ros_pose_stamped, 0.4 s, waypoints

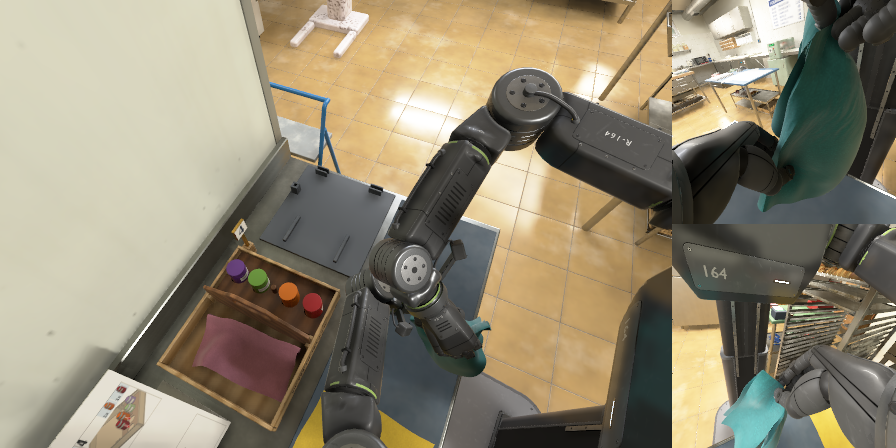R 296 9 262, -32 -38 -87, -77 64 0, 0, tips 14 40 101, 17 50 105, 3 46 104, -11 43 102, -23 45 92. L 341 -17 123, -42 23 -88, 48 88 0, 0, tips 14 -38 101, 18 -49 105, 4 -49 104, -10 -46 102, -23 -48 92. Base. Camera 391 239 857, 29 -44 -85, -86 -51 -3
right_pose: {position: {x: 0.2956, y: 0.0092, z: 0.2621}, orientation: {x: 0.411, y: -0.875, z: 0.107, w: 0.231}}
right_gripper: {position: 0.0000}
right_thumb: {thumb_x: 0.0140, thumb_y: 0.0395, thumb_z: 0.1009}
right_index: {index_x: 0.0168, index_y: 0.0501, index_z: 0.1054}
right_middle: {middle_x: 0.0031, middle_y: 0.0458, middle_z: 0.1043}
right_ring: {ring_x: -0.0106, ring_y: 0.0434, ring_z: 0.1022}
right_little: {little_x: -0.0232, little_y: 0.0447, little_z: 0.0919}
left_pose: {position: {x: 0.3407, y: -0.0173, z: 0.1226}, orientation: {x: -0.239, y: -0.939, z: -0.061, w: 0.240}}
left_gripper: {position: 0.0000}
left_thumb: {thumb_x: 0.0139, thumb_y: -0.0380, thumb_z: 0.1014}
left_index: {index_x: 0.0177, index_y: -0.0486, index_z: 0.1049}
left_middle: {middle_x: 0.0035, middle_y: -0.0490, middle_z: 0.1039}
left_ring: {ring_x: -0.0101, ring_y: -0.0456, ring_z: 0.1021}
left_little: {little_x: -0.0231, little_y: -0.0475, little_z: 0.0918}
base: {forward: 0.0000, left: 0.0000, turn_left: 0.000}

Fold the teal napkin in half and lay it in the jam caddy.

right_pose: {position: {x: 0.2991, y: 0.0095, z: 0.2633}, orientation: {x: 0.372, y: -0.906, z: 0.080, w: 0.188}}
right_thumb: {thumb_x: 0.0142, thumb_y: 0.0469, thumb_z: 0.0977}
right_index: {index_x: 0.0170, index_y: 0.0398, index_z: 0.1021}
right_middle: {middle_x: 0.0033, middle_y: 0.0439, middle_z: 0.1035}
right_ring: {ring_x: -0.0106, ring_y: 0.0440, ring_z: 0.1022}
right_little: {little_x: -0.0230, little_y: 0.0452, little_z: 0.0919}
left_pose: {position: {x: 0.3624, y: -0.0168, z: 0.1335}, orientation: {x: -0.205, y: -0.962, z: -0.042, w: 0.175}}
left_thumb: {thumb_x: 0.0147, thumb_y: -0.0471, thumb_z: 0.0973}
left_index: {index_x: 0.0172, index_y: -0.0408, index_z: 0.1019}
left_middle: {middle_x: 0.0036, middle_y: -0.0478, middle_z: 0.1035}
left_ring: {ring_x: -0.0101, ring_y: -0.0463, ring_z: 0.1022}
left_little: {little_x: -0.0226, little_y: -0.0480, little_z: 0.0918}
base: {forward: 0.0001, left: -0.0001, turn_left: 0.000}
